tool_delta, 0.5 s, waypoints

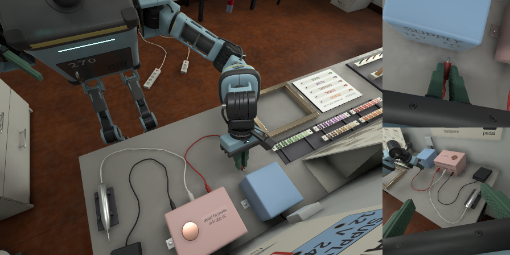R -352 282 254, 81 46 -37, -43 3 -90, 110. L 167 548 218, 17 91 -38, -90 -1 -43, 10. Base. Camera 595, 2 84 54, 100 -2 0

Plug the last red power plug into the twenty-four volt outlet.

R500500500 L518500508500500500490 B500500500
